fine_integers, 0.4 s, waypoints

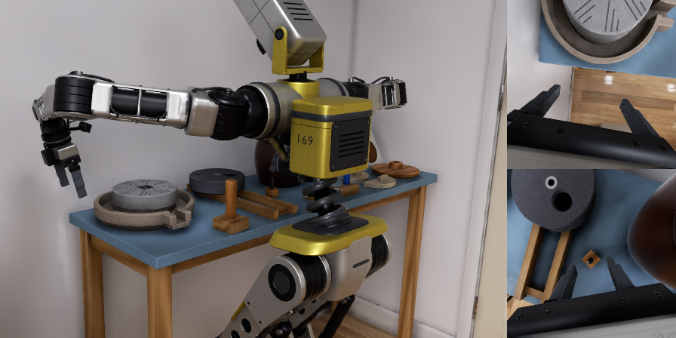R 379 -285 100, 26 16 -95, 52 -85 0, 55. L 469 365 122, -2 -24 -97, -99 10 -1, 110. Base. Camera -882 1024 527, 70 -67 -23, -69 -72 2
37858,-28503,10013,-29097,-8160,-4610,5500,46934,36461,12235,19756,-21964,2541,11000,0,0,0

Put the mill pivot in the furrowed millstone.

37996,-28358,8813,-29087,-8151,-4616,5500,46915,36522,12197,19754,-21962,2546,11000,-51,1,-1
